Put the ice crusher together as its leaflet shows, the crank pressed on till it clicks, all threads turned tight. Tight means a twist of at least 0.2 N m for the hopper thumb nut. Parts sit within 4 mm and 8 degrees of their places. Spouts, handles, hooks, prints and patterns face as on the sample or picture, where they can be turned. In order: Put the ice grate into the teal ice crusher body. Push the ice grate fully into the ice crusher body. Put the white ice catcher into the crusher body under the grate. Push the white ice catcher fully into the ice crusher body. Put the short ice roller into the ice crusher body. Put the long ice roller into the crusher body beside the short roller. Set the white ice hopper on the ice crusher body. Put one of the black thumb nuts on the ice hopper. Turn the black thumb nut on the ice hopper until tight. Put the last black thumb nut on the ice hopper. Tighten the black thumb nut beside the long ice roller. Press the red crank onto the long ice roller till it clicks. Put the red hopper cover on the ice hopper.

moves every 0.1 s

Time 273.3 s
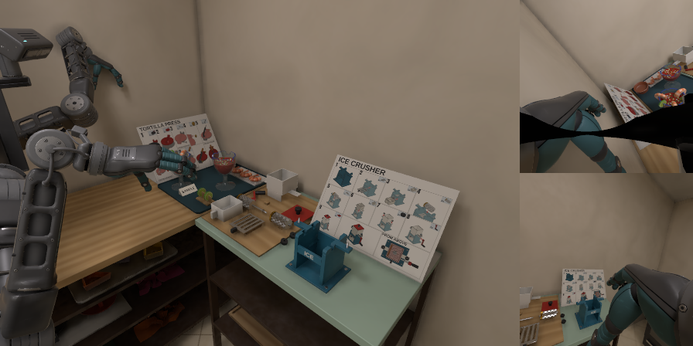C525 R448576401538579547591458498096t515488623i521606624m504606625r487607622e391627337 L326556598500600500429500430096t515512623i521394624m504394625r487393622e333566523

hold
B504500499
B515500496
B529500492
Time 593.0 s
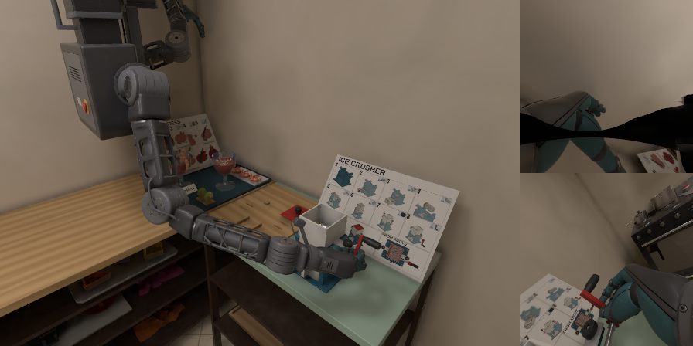C525 R562638412564534569573501432003t514537625i523556625m503555625r490543555e433610431 L413504666500600500423500437096t515512623i521394624m504394625r487393622e413514591

hold
R499501501
hold
hold
R498501501
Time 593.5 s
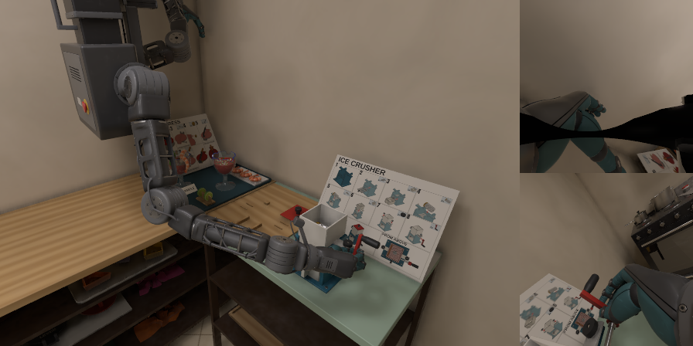C525 R562638412564534569573501432003t513537625i523556625m504555626r490543555e432610431 L413504666500600500423500437096t515512623i521394624m504394625r487393622e413514591

R496501503
R495502505
R494502507
R494502507t501525489m501481489
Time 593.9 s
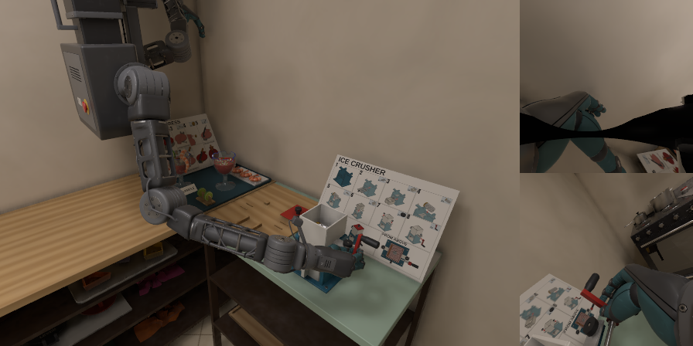C525 R561638413564534569573500431003t513540624i523558625m504558627r490543555e431611431 L413504666500600500423500437096t515512623i521394624m504394625r487393622e413514591

R494503507
R493504508
R493504509
R493505509t505526487m499482491
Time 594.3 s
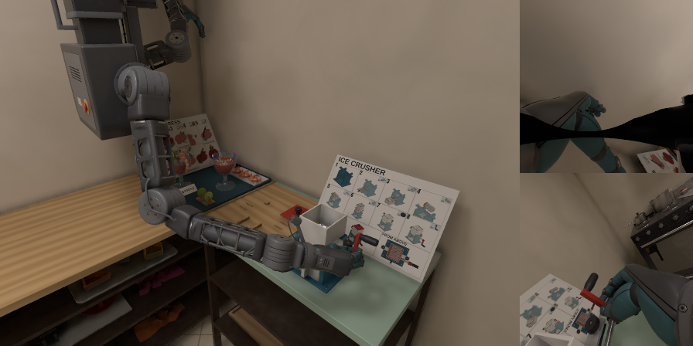C525 R561638413565534568573500431003t514541624i523559626m506559627r490543555e430611432 L413504666500600500423500437096t515512623i521394624m504394625r487393622e413514591

R493504509
R492505509
R492505509
R492506509
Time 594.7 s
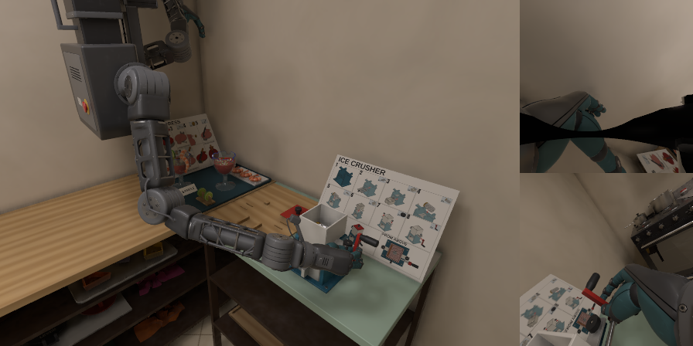C525 R560637414565534568572500431003t513544623i523562626m500562627r490543555e429612432 L413504666501600500423500437096t515512623i521394624m504394625r487393622e413514591

R492506510
R492506510
R491507510
R491507510
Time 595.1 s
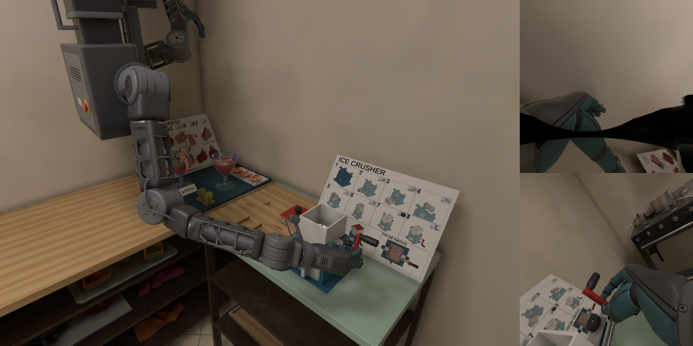C525 R560637414565534568572499431003t514545622i523563627m499563628r490543555e428612432 L414504666501600500423500437096t515512623i521394624m504394625r487393622e413514591

hold
R492507511
R491507511
hold
hold
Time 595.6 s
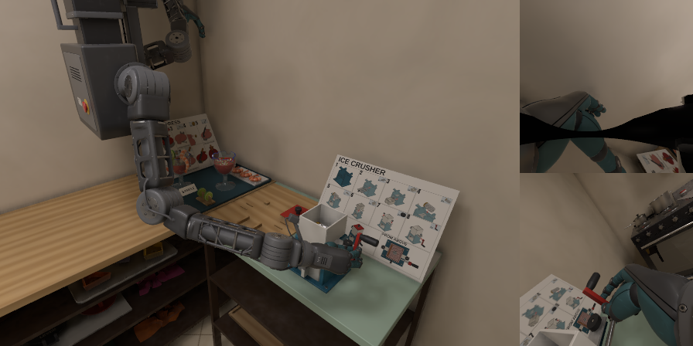C525 R560637414565534568572499431003t514546622i523564627m499565628r490543555e428612433 L414504666501600500423500437096t515512623i521394624m504394625r487393622e413514591

R492508511t504519490m506476489
hold
hold
hold
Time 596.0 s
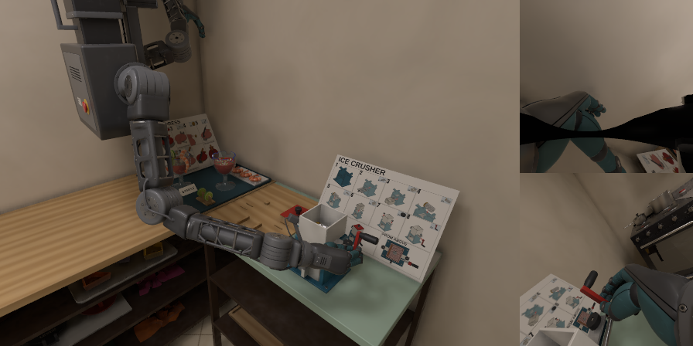C525 R559637414565534568572500431003t518547622i525565627m512565629r490543555e427612433 L413504666501600500423500437096t515512623i521394624m504394625r487393622e413514591

hold
R494506509
R496506507
R498506506
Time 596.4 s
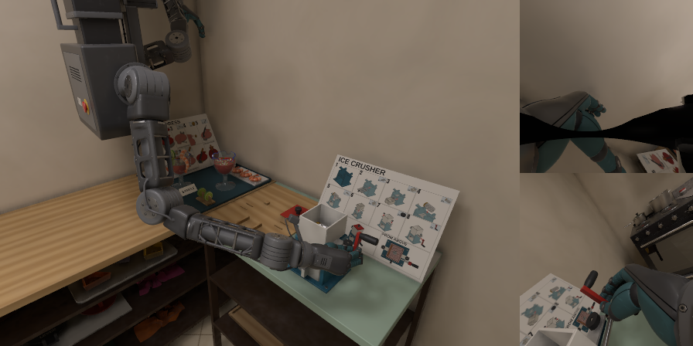C525 R559638414565534568572500431003t518547622i525565627m511565628r490543555e428612432 L413504666500600500423500437096t515512623i521394624m504394625r487393622e413514591

R498505505
R498503505
R499502505
R499502504
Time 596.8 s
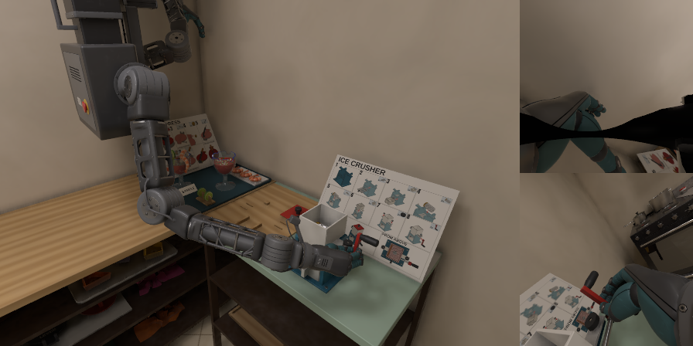C525 R560638414564534568573501431003t517545622i524563627m511564628r490543555e429611432 L413504666500600500423500437096t515512623i521394624m504394625r487393622e413514591

R500502504t501521489i497480493m494477490
hold
R499501503
R499502502
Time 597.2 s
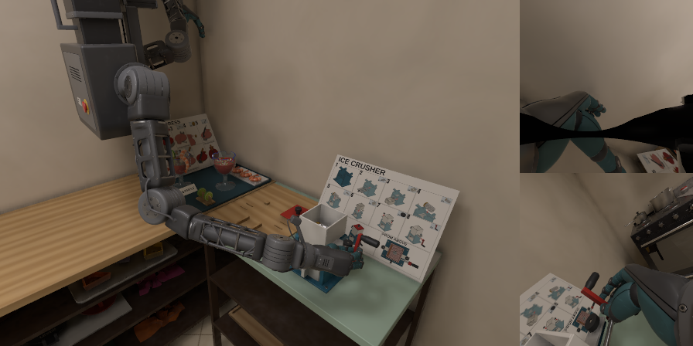C525 R560638414564534569573501432003t516544622i525562626m503562628r490543555e430611432 L413504666500600500423500437096t515512623i521394624m504394625r487393622e413514591

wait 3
R499502502
hold
R499502502
R499502501
hold
Rt501524489i496483494
hold
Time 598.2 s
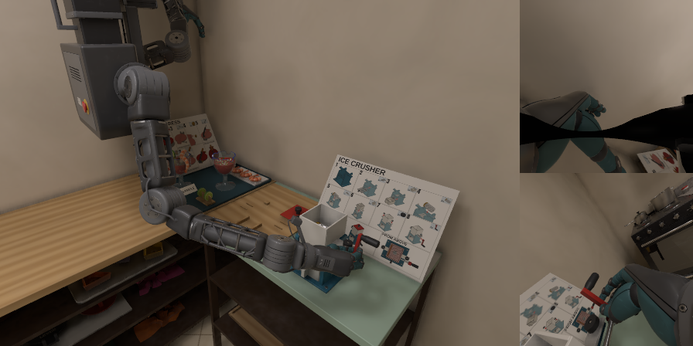C525 R561638413564534569573501432003t516543623i524561626m503561628r490543555e430611432 L413504666500600500423500437096t515512623i521394624m504394625r487393622e413514591

hold
Rt501525487
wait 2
R499501500
R500502500
hold
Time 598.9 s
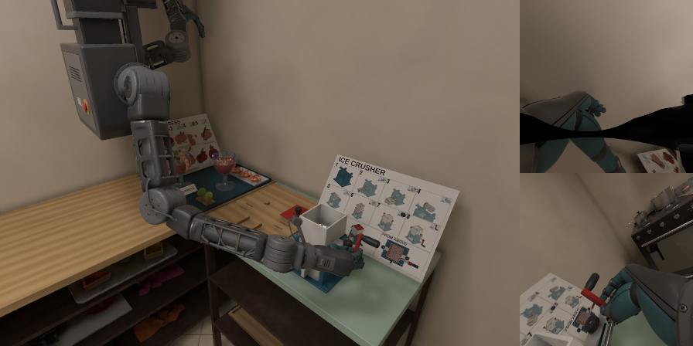C525 R561638413564534569573501432003t515543623i523561626m502560628r490543555e431611431 L413504666500600500423500437096t515512623i521394624m504394625r487393622e413514591

R501502499
R502501498
R503501497
R503500497t500526488i498484494
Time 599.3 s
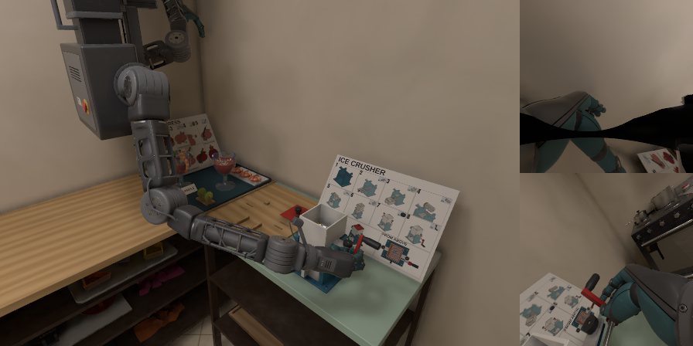C525 R562639413563534569574501432003t515542623i523560626m502559627r490543555e432611431 L413504666500600500423500437096t515512623i521394624m504394625r487393622e413514591

R503500497
R502500497
R502500497
Rt499527486m503483491
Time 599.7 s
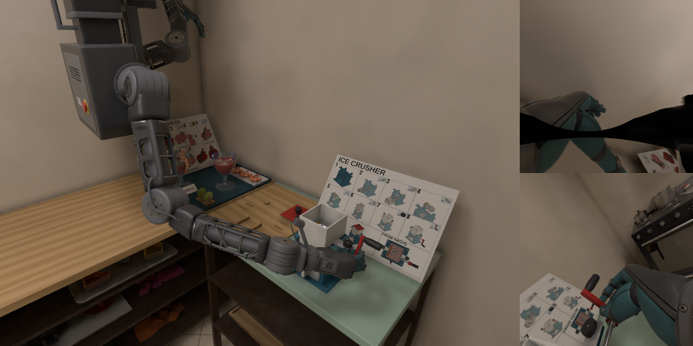C525 R562639412563534570574501432003t515540624i523559626m503558627r490543555e433610431 L413504666500600500423500437096t515512623i521394624m504394625r487393622e413514591

R500500500
Rt499528486m501485492
Rm498489495
hold
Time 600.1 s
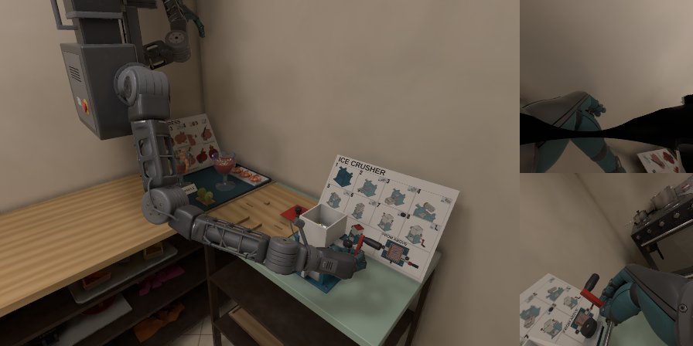C525 R562639412563534569573501432003t515540624i523559626m507558627r490543555e433610431 L413504666500600500423500437096t515512623i521394624m504394625r487393622e413514591

Rt499528486m499487494
hold
R500500500
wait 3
R500500500
hold
hold
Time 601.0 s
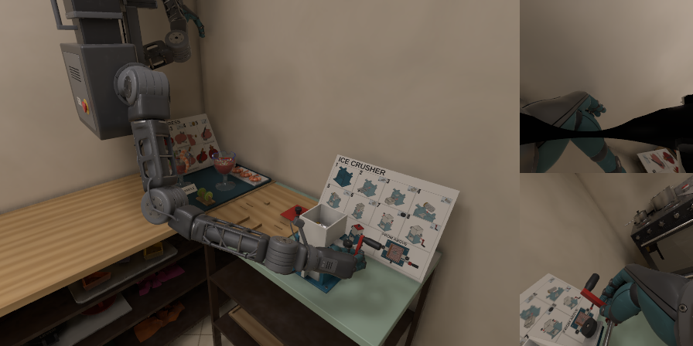C525 R562639412563534569573501432004t515541623i523560626m507559628r490543555e432610431 L413504666500600500423500437096t515512623i521394624m504394625r487393622e413514591

Rt499529485m499487494
Rt499526487i498487495m499488495
Rt499512495i499494498m500495498
Rt500499500i500501500m499500500
Rt500497500i500502500m500502500
Rt500496500i500504500m500504499
Rt499488500i500510499m500512498r500499503
Rt500487500i501507499m500509498r500499505
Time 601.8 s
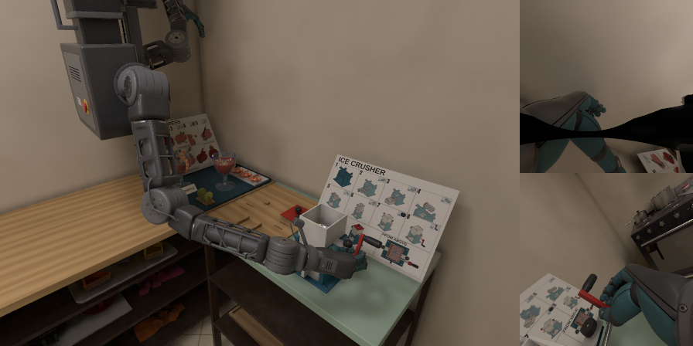C525 R562639412563534569573501432014t515535624i523564626m507564627r490543556e432610431 L413504666500600500423500437096t515512623i521394624m504394625r487393622e413514591

Rt500491501i501503500m499504499r500499505
Rr500499505
Ri500499500r500499505
Rm500499499r500499505
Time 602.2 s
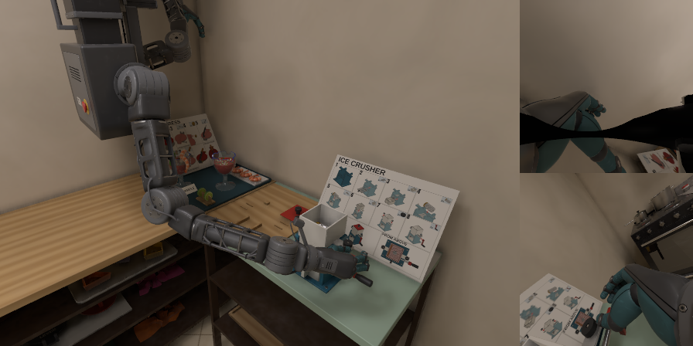C525 R562639412563534569573501432027t515526625i524568626m506568626r490541563e432610431 L413504666500600500423500437096t515512623i521394624m504394625r487393622e413514591

Rr500499503
hold
R498499498
R496498495
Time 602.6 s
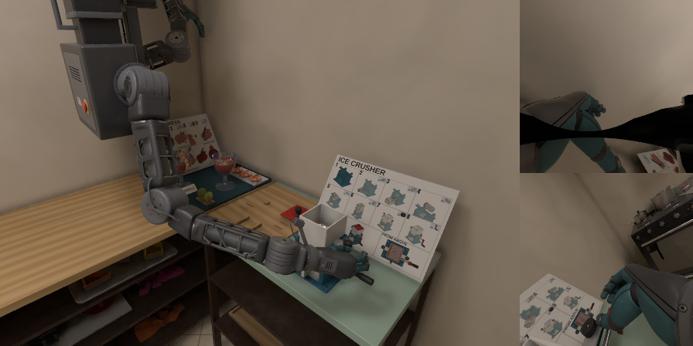C525 R562638412563534569573501432027t515526625i523567625m506568625r490540566e432610431 L413504666500600500423500437096t515512623i521394624m504394625r487393622e413514591

R494494489
R492489483
R494484478
R498481478
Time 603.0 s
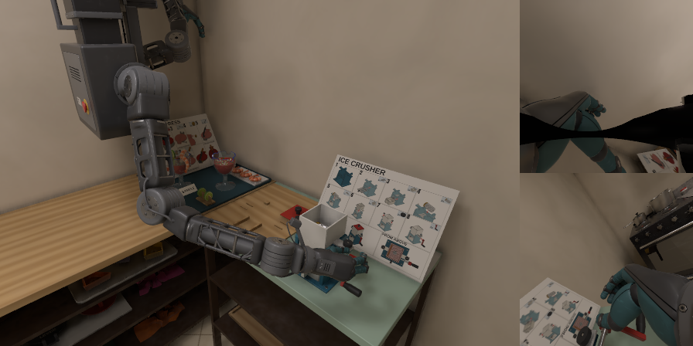C525 R559634406564534569573501432027t515526625i523567625m506568625r490540566e430609427 L413504666500600500423500437096t515512623i521394624m504394625r487393622e413514591

R501482482
R502487488
R501494494
hold
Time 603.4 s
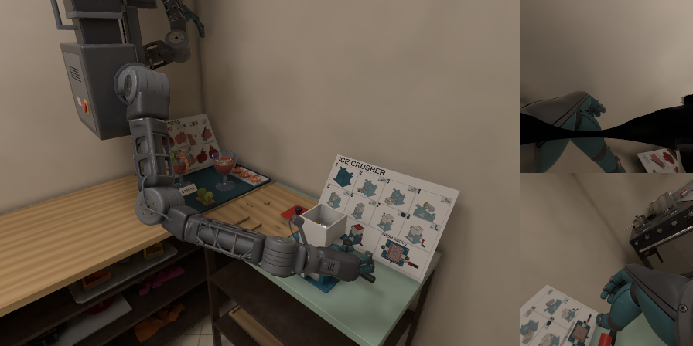C525 R560629400563534569573501432027t515526625i523567625m506568625r490540566e431607423 L413504666500600500423500437096t515512623i521394624m504394625r487393622e413514591

hold
hold
hold
hold
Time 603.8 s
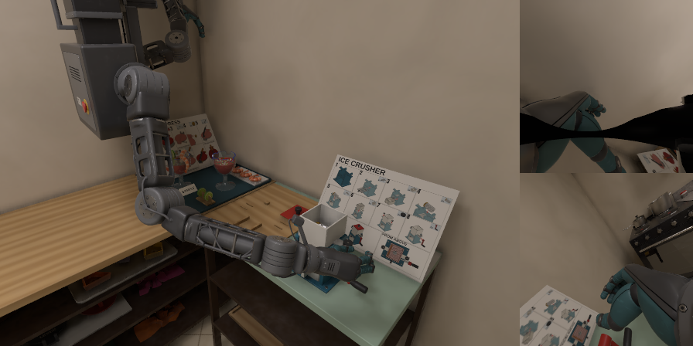C525 R559629400564534569573501432027t515526625i523567625m506568625r490540566e431607423 L413504666500600500423500437096t515512623i521394624m504394625r487393622e413514591

hold
Ri500501500
Rt500495501i500508502m500494497
Rt500482502i497521502m499483483
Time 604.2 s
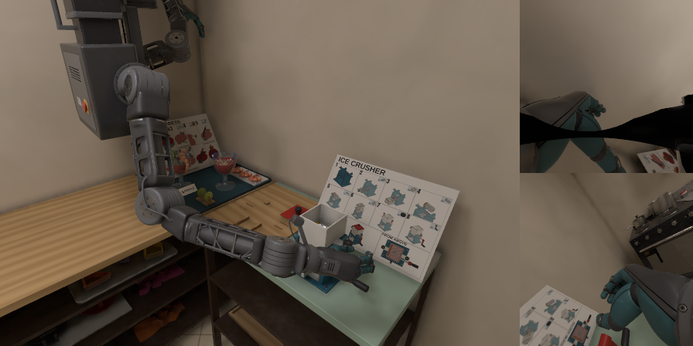C525 R560629400564534569573501432028t515525625i523570626m506566624r490540566e431607423 L413504666500600500423500437096t515512623i521394624m504394625r487393622e413514591

Rt500470500i496531500m499478466
Rt501468497i495529496m500484461
Ri494518496m501493471
Rm501498483
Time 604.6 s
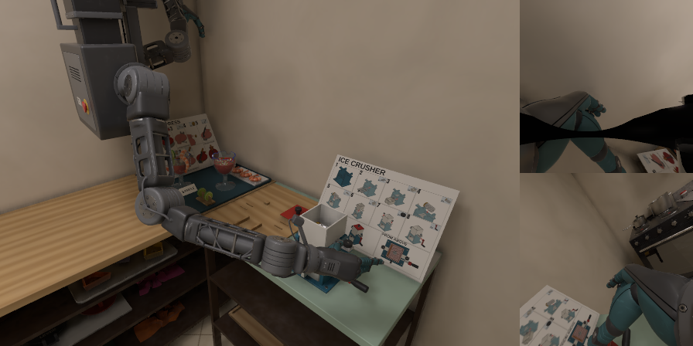C525 R559629400564534569573501432066t515492624i518602625m506544583r490540566e431607423 L413504666500600500423500437096t515512623i521394624m504394625r487393622e413514591

Rt500496499m501499492
Rm500500496
hold
hold
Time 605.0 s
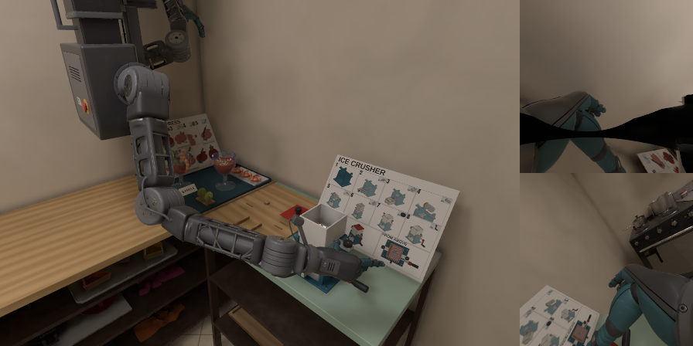C525 R559629400564534569573501432071t515488623i515605624m506544574r490540566e431607423 L413504666500600500423500437096t515512623i521394624m504394625r487393622e413514591

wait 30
R499495504499499501500t500504501i500498501
R498490509498498502500t500517501i500488501
R496482519495495503500t500517501
R495476530492493505500t500514500i500487500
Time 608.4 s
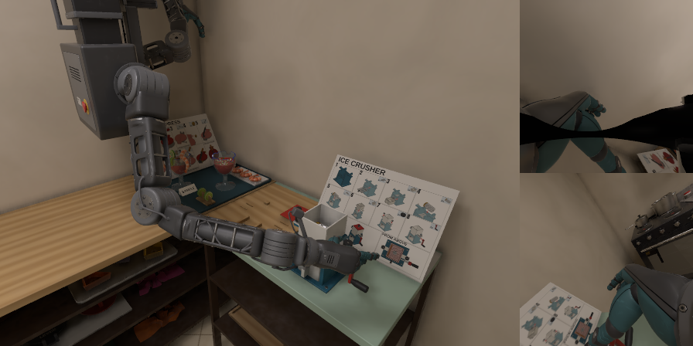C525 R558625404560538570576501434052t515501624i515594626m506544574r490540566e429606421 L413504666500600500423500437096t515512623i521394624m504394625r487393622e413514591

R493474539489491506500t500513500i500489500
R492476543487490506500t500508500i500487500
R491482545487489505500t500508500i500489500
R492488546487489505500t500505500i500495500
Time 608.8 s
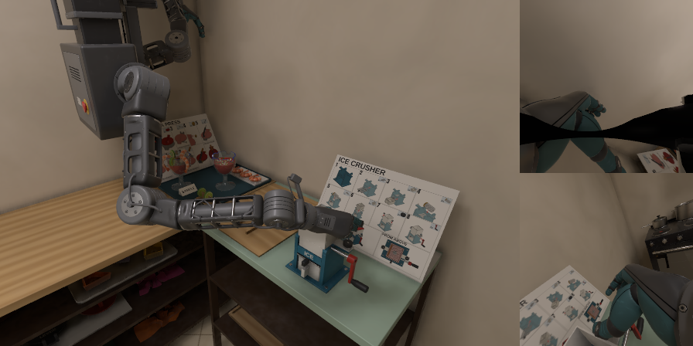C525 R555616420547555569584497445034t515513624i515580625m506544574r490540566e423602415 L413504666500600500423500437096t515512623i521394624m504394625r487393622e413514591

R492494547486489505500i500497500
R492496547486489504500
R491497546486489504500t500502500i500495500
R491498546487489504500t501511499i501486498m500500497r500500498
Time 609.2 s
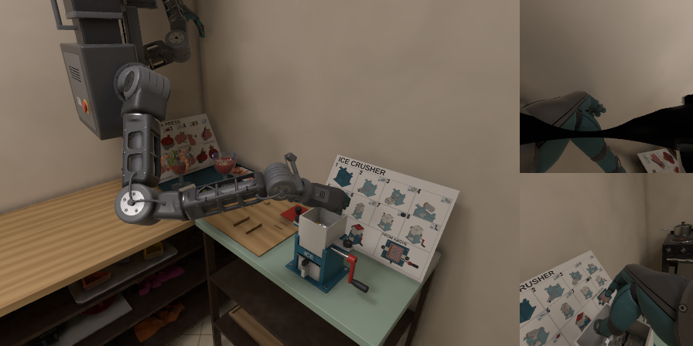C525 R551614440533571563591493460028t515516624i515576625m506544574r490540566e424600413 L413504666500600500423500437096t515512623i521394624m504394625r487393622e413514591

R492499547486489504500t500505499i500495499m500500499r499500500
R492501547486489504500t499498500i499504500m500500501r500500501
R492505547486489503500m500500502
R491510548486489503500
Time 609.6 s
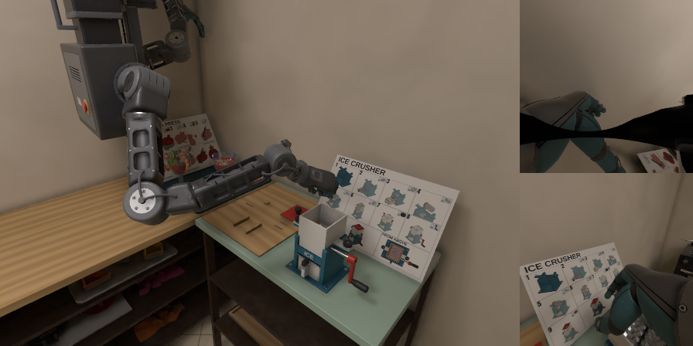C525 R547615459520584551597491477025t515519624i515575625m506543574r490540566e430599411 L413504666500600500423500437096t515512623i521394624m504394625r487393622e413514591

R491515548486489502500
R491520547486489500500
R491527545486489499500
R491531544487490499500
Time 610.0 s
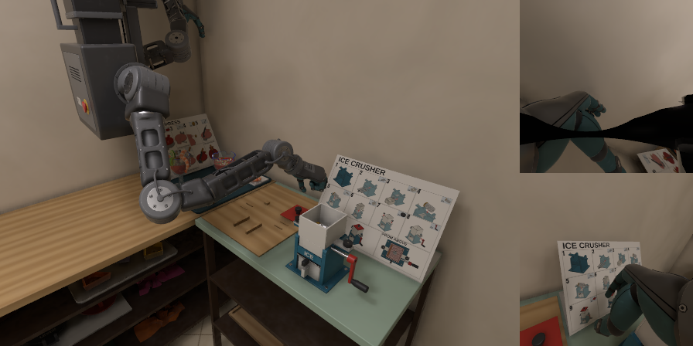C525 R543622476513592537599489492028t515517624i515576625m506543574r490540566e437599414 L413504666500600500423500437096t515512623i521394624m504394625r487393622e413514591

R491533543487490498500
R491534543488490498500
R490534543488490498500
R491533542488491498500
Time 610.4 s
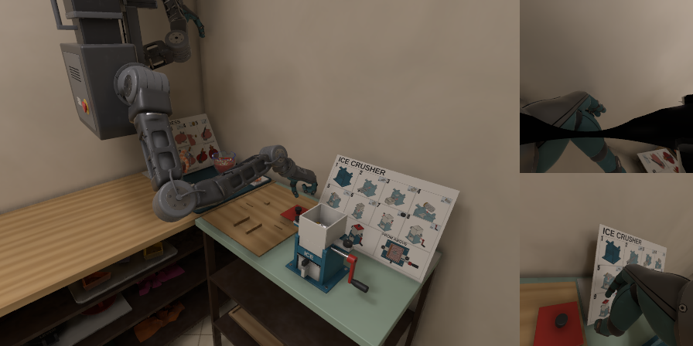C525 R539638496511598519599487511028t515517624i515576625m506543574r490540566e443602421 L413504666500600500423500437096t515512623i521394624m504394625r487393622e413514591

R491531539488491498500e514509523
R492527535489492498500e512508522
R495520525492494498500e508506518
R497513516496497499500
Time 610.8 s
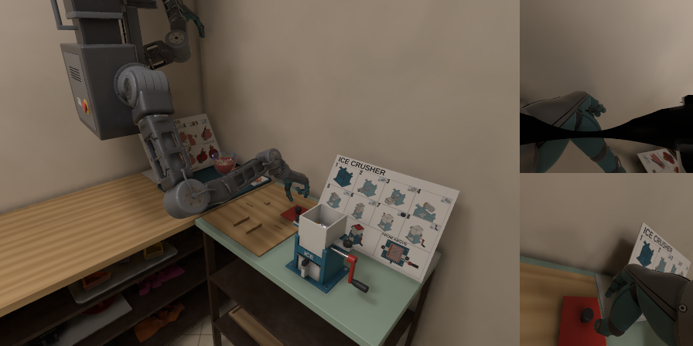C525 R535649510513599505596487524028t515517624i515576625m506543574r490540566e448606430 L413504666500600500423500437096t515512623i521394624m504394625r487393622e413514591

R499506507
R499502502500499500500
hold
hold
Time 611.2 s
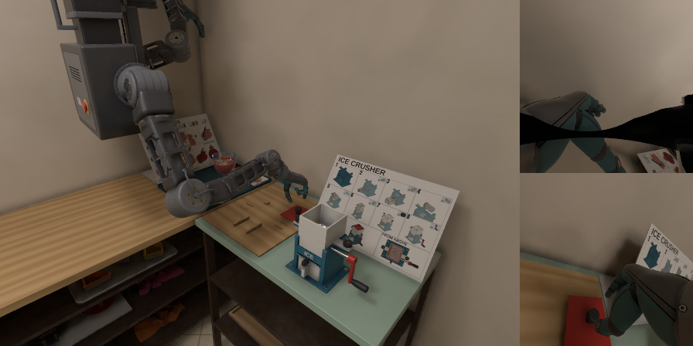C525 R535651512513599504596487526028t515517624i515576625m506543574r490540566e448606432 L413504666500600500423500437096t515512623i521394624m504394625r487393622e413514591

hold
R501506500
R502513500
R502521500499500500500
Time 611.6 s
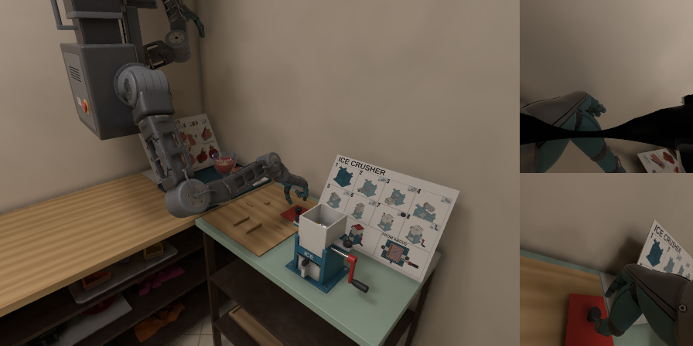C525 R535654512513599504596487526028t515517624i515576625m506543574r490540566e448607432 L413504666500600500423500437096t515512623i521394624m504394625r487393622e413514591

R503525500
R503523500
R502516501
R501508501
